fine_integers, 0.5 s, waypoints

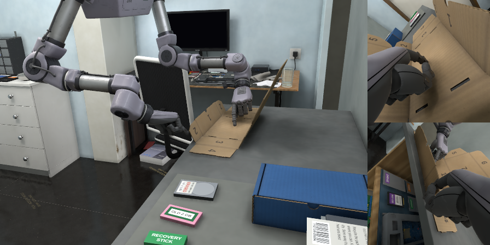R 321 -243 863, 40 9 -91, 45 85 27, 0, tips 33 78 95, 26 107 124, 5 40 64, -11 38 59, -27 36 54. L 470 66 840, 18 -14 -97, -6 99 -16, 0, tips 33 -78 95, 27 -114 120, 5 -40 64, -11 -38 59, -27 -36 54. Base. Camera 749 -1153 1297, -37 86 -34, 92 38 -5
32079,-24339,86337,7254,26624,2695,0,3297,7833,9451,2606,10677,12385,500,4039,6404,-1123,3757,5874,-2682,3604,5405,46987,6563,84018,-1139,29515,-2229,0,3265,-7799,9477,2686,-11396,12002,500,-4020,6434,-1124,-3776,5900,-2677,-3582,5396,0,0,0

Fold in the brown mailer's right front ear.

32745,-24074,83535,7233,26634,2665,0,3292,7826,9449,2650,11083,12118,500,3996,6416,-1104,3761,5865,-2655,3611,5396,46702,6770,83285,-1098,29608,-1739,0,3260,-7872,9360,2475,-9491,12533,500,-4022,6427,-1141,-3777,5893,-2671,-3585,5390,27,18,1
